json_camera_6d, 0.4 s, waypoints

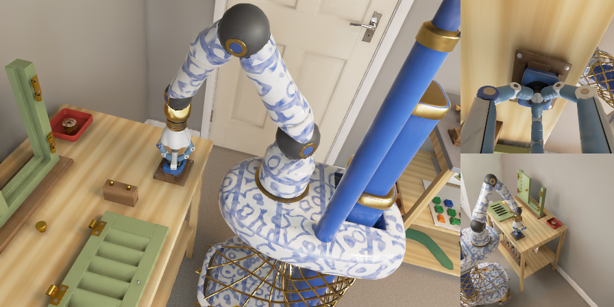R -175 28 1088, -15 72 67, 88 41 -25, 15, tips 0 -16 132, 14 7 131, -13 7 132. Base. Camera 823, 14 -72 -68
{"arm": {"position": [-0.175, 0.028, 1.088], "rotation": [0.459, -0.554, 0.694, 0.876, 0.412, -0.250], "gripper": 0.015, "thumb": [0.000, -0.016, 0.132], "index": [0.014, 0.007, 0.131], "middle": [-0.013, 0.007, 0.132]}, "base": [0.000, 0.000, 0.000]}

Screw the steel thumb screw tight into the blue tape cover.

{"arm": {"position": [-0.174, 0.026, 1.087], "rotation": [0.459, -0.554, 0.695, 0.876, 0.411, -0.251], "gripper": 0.001, "thumb": [0.000, -0.014, 0.131], "index": [0.011, 0.006, 0.130], "middle": [-0.011, 0.006, 0.131]}, "base": [0.000, -0.001, 0.000]}
